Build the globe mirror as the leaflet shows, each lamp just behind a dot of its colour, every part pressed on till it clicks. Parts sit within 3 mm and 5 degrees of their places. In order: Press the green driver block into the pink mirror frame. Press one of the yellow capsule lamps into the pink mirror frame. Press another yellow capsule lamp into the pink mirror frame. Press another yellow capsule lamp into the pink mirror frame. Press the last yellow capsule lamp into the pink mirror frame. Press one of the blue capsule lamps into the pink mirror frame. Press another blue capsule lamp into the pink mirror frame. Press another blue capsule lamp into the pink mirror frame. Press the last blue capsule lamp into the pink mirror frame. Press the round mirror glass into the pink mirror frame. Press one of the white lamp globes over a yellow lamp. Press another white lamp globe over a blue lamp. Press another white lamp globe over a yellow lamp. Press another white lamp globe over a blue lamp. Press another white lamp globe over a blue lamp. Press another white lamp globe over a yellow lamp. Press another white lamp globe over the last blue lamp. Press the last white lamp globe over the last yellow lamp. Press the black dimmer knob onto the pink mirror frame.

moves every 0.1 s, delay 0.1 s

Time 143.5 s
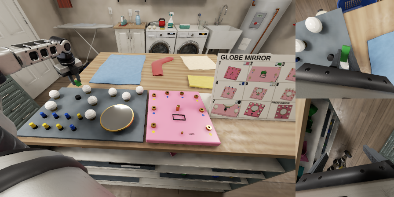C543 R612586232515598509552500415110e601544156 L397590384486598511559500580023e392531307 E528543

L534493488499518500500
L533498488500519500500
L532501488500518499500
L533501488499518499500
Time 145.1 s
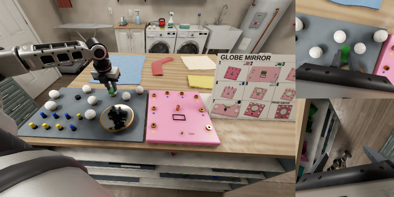C543 R613585232515598509552500415110e601544156 L455589362503598517598501480023e395530310 E528543

L532500487500518499500
L532500487500518499500
L532500488499518500500
L533500488499518500500
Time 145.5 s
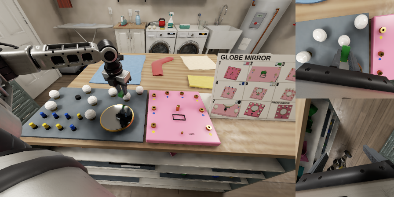C543 R613585232515598509552500415110e601544156 L468589357507598516590500457023e399530314 E528543

L533500487500518500500e517498514
L532500487500518500500e518497514
L532500487500518499500e519499513
L532500487500518499500e520500512
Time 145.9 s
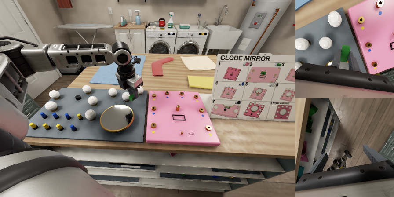C543 R613586232515598509552500415110e601544156 L484589350512599512572500431023e409530321 E528543

L532500487500518500500e522500513
L532500487500518500500e524500513
L532500488500518500500e524498510
L532500488500518500500
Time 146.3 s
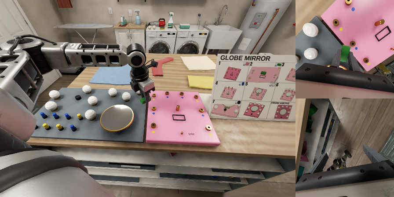C543 R612586232515598509552500415110e601544156 L498589344515599509550500413023e420530327 E528543

L532500487500518500500
L531500487500518499500
L532500487500518499500
L532500487500518500500
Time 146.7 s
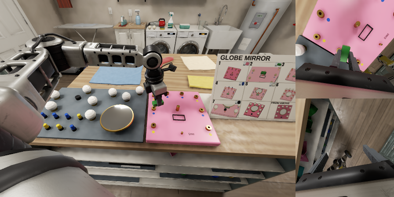C543 R613586232515598509552500415110e601544156 L513589338517598504524500403023e432530330 E528543

L533500486500518500500
L535500485500518500500
L535504486500514500500e535500503
L533509487500509499500e533501501
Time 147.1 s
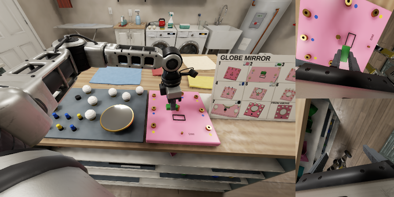C543 R613586232515598509552500415110e601544156 L526590332517599500500500400023e443531332 E528543

L522511491500504499500
L510512496
L503508499500500500500
hold
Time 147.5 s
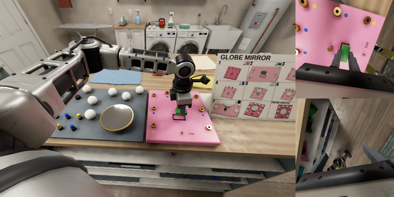C543 R613585232515598509552500415110e601544156 L534594329517599499494500400023e453533332 E528543

hold
hold
L499504501
L498508501
L498510501
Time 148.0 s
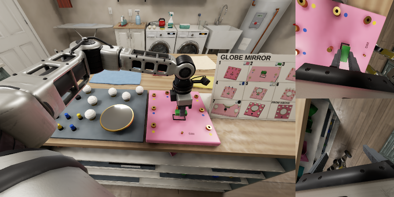C543 R613585232515598509552500415110e601544156 L534596329517599499494500400023e453534332 E528543

L499509501
L500507501
L500505500
L500504500
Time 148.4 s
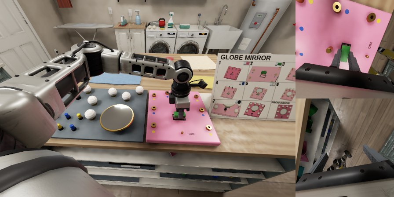C543 R613585232515598509552500415110e601544156 L534599330517599499494500400023e453535332 E528543

L500503500
L501502500
L501502500
L500502500
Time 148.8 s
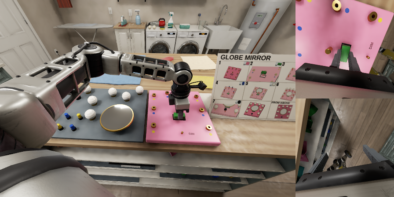C543 R613585232515598509552500415110e601544156 L534600330517599499494500400023e453536332 E528543

hold
hold
hold
L500503500
L500505500
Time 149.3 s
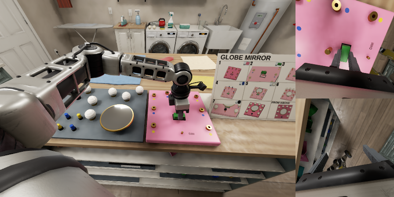C543 R612585232515598509552500415110e601544156 L534601330517599499494500400023e453536332 E528543

L500506500
L500509500
L500510500
L500511500
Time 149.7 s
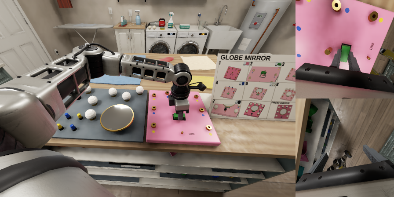C543 R613585232515598509552500415110e601544157 L534602330518598499494500400023e453537332 E528543

L500511500
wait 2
L500506500
L500501500
L500500500
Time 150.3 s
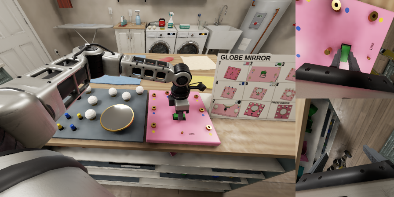C543 R613585232515598509552500415110e601544156 L534601330518598499494500400023e453537332 E528543

L500500500500500501511
hold
hold
hold
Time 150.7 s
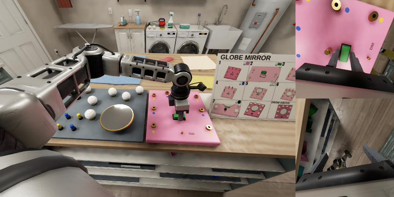C543 R613585232515598509552500415110e601544156 L534601330517599499494500400034e453537332 E528543

L499498500
L498490500
L493481500
L477479500500499500500
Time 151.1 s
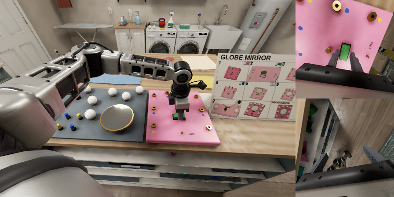C543 R612585232515598509552500415110e601544156 L533598330517599499494500400034e453536332 E528543

L461482501500498499496e460488499
L452488501500496499500
L448494500499494498500
L446499500499493498500
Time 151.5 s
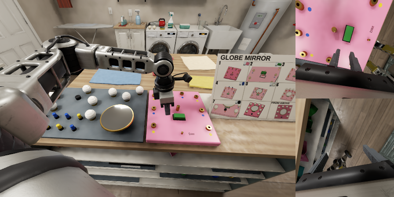C543 R613586232515598509552500415110e601544156 L516592330519598500499500400030e437531331 E528543

L446500501500492498500
L447500501500492497500
L447501501500492497500
L446501501500492498500
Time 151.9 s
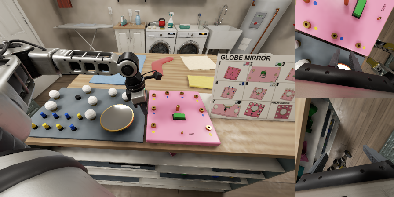C543 R613586232515598509552500415110e601544156 L492591331523597503511500401030e411532322 E528543

L446500501500492498500
L446500500500492498500
L447500501501492498500
L447500501501492498500
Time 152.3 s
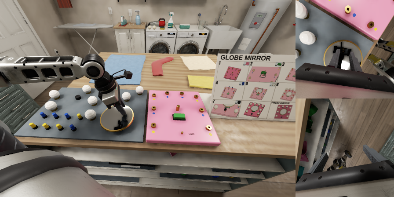C543 R613586232515598509552500415110e601544156 L467591331526596506523500403030e389531303 E528543

Re500500499 L447500501500492498500e474499446
L446500501500492498500e480501447
L446500502501492498500e486500450
L447501502501492498500e491499454
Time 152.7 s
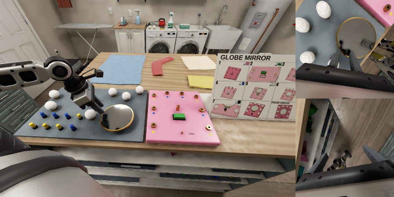C543 R612586232515598509552500415110e601544156 L443591332529595511535500406030e377530279 E528543

L448502501501493498500e495500460
L453505501501495499500e497501469
L462509501500496499500
L476511501
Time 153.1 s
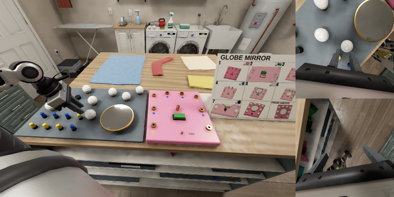C543 R613586232515598509552500415110e601544156 L422593333531594515544500410030e374530261 E528543

L487511500
L495507500
hold
hold
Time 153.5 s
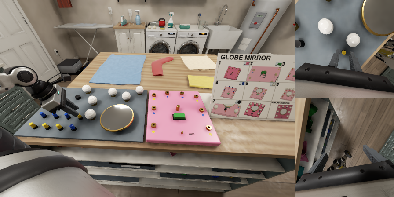C543 R613585232515598509552500415110e601544156 L417596333531594515545500411030e374530259 E528543

L500506500
L500512500
L500514501
L500514501
